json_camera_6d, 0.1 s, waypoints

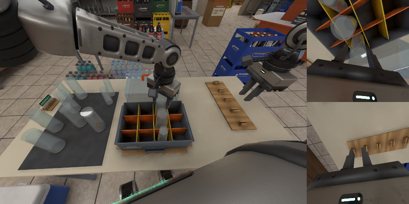R 359 -27 397, 0 63 77, -4 -77 63, 22. L 34 1 438, -1 63 77, -79 -48 38, 56. Base. Head -19 50. Camera 460, 0 -64 -77
{"right": {"position": [0.359, -0.027, 0.397], "rotation": [-0.999, 0.032, -0.031, -0.044, -0.773, 0.633], "gripper": 0.022}, "left": {"position": [0.034, 0.001, 0.438], "rotation": [-0.611, 0.611, -0.503, -0.791, -0.476, 0.383], "gripper": 0.056}, "base": [0.000, 0.000, 0.000], "head": [-0.327, 0.879]}

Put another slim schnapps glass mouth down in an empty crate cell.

{"right": {"position": [0.359, -0.027, 0.397], "rotation": [-0.999, 0.032, -0.031, -0.044, -0.773, 0.633], "gripper": 0.022}, "left": {"position": [0.031, -0.027, 0.405], "rotation": [-0.618, 0.606, -0.501, -0.786, -0.478, 0.391], "gripper": 0.056}, "base": [0.000, 0.000, 0.000], "head": [-0.324, 0.878]}
